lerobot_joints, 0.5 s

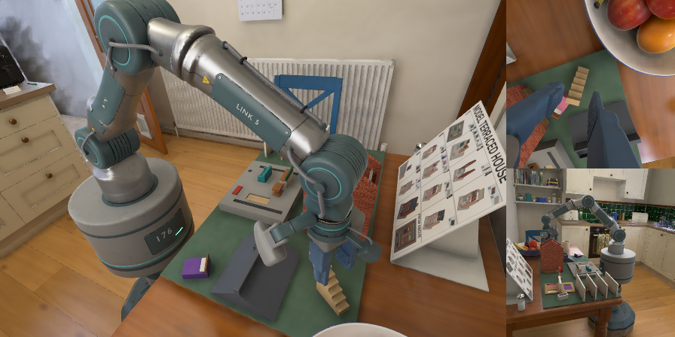R joints -1 42 79 0 58 -153, 676 15 875, 0 1 -100, -44 -90 0, 44. Torso joints 87. Base. Camera 774 -278 1341, -52 63 -57, 81 58 -9
{"j1.pos": -1.2, "j2.pos": 42.1, "j3.pos": 79.4, "j4.pos": 0.3, "j5.pos": 58.3, "j6.pos": -152.6, "grip.pos": 49, "t1.pos": 87.4, "forward.pos": 0.0, "left.pos": 0.0, "turn_left.pos": 0.0}

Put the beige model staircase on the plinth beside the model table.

{"j1.pos": -2.3, "j2.pos": 42.8, "j3.pos": 79.5, "j4.pos": 0.3, "j5.pos": 57.0, "j6.pos": -151.4, "grip.pos": 49, "t1.pos": 87.5, "forward.pos": 0.0, "left.pos": 0.0, "turn_left.pos": 0.0}
